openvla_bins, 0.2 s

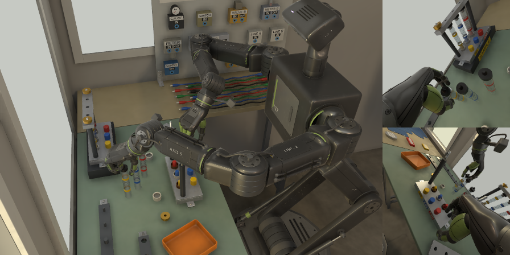R 10 52 1312, -2 80 59, -71 41 -57, 33, tips 15 13 125, 15 78 125, 6 44 74, -10 41 66, -21 39 59. L -215 137 1161, -3 77 63, 96 20 -20, 35, tips 15 -22 124, 24 -72 125, 7 -72 125, -10 -42 58, -22 -40 52. Base. Camera 959, 0 -78 -63

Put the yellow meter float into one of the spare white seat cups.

132 143 110 128 128 125 62 128 130 128 128 128 128 128 128 128 128 128 128 128 128 128 129 117 120 128 128 128 103 128 128 128 128 128 128 128 128 128 128 129 128 128 127 130 128 128 128
